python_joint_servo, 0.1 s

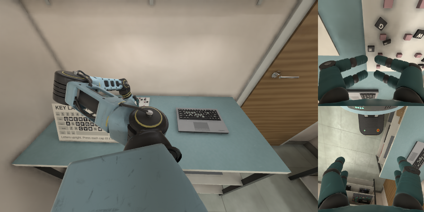R joints 144 19 -89 95 143 -101 -8, 284 -6 1236, 0 0 -100, 0 100 0, 112, tips 19 -66 131, 19 66 131, -19 66 131, -19 -66 131. L joints 78 144 -114 88 -58 57 4, 28 654 831, 27 -7 -96, 25 97 0, 12, tips 19 14 109, 19 -14 109, -19 -14 109, -19 14 109. Torso joints 669. Base. Head 77 42. Camera 69 84 1376, 16 72 -68, 98 -22 0
right.servo_j([2.510, 0.326, -1.560, 1.658, 2.500, -1.770, -0.134])
right.gripper.move(0.112)
right.move_thumb(0.019, -0.066, 0.131)
right.move_index(0.019, 0.066, 0.131)
right.move_middle(-0.019, 0.066, 0.131)
right.move_ring(-0.019, -0.066, 0.131)
left.servo_j([1.354, 2.508, -1.985, 1.528, -1.019, 0.996, 0.070])
left.gripper.move(0.012)
left.move_thumb(0.019, 0.014, 0.109)
left.move_index(0.019, -0.014, 0.109)
left.move_middle(-0.019, -0.014, 0.109)
left.move_ring(-0.019, 0.014, 0.109)
torso.move(0.669)
base.move(0.000, 0.000, 0.000)
head.move(1.350, 0.740)

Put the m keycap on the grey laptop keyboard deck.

left.servo_j([1.359, 2.493, -2.009, 1.519, -1.012, 0.975, 0.063])
left.gripper.move(0.011)
left.move_ring(-0.019, 0.013, 0.108)
head.move(1.348, 0.740)
